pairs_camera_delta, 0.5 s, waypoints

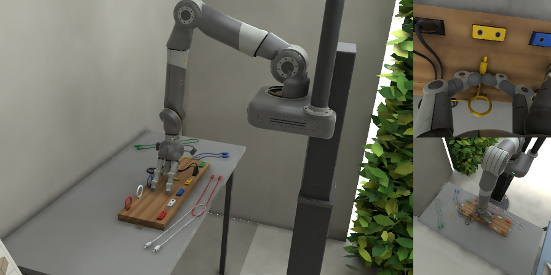R -149 171 1783, -6 93 37, -25 35 -90, 0, tips 0 -12 158, 30 124 157, 0 8 160, -30 124 158. Base. Camera 851, 6 -93 -37

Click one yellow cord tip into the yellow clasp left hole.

position x=+1 y=-13 z=-6 rotation rx=-0.1 ry=+0.1 rz=-0.1 thumb thumb_x=+0 thumb_y=+25 thumb_z=-19 index index_x=+0 index_y=-10 index_z=+8 middle middle_x=+0 middle_y=-36 middle_z=-33 ring ring_x=+0 ring_y=-9 ring_z=+8 | base forward=+0 left=+0 turn_left=+0.0
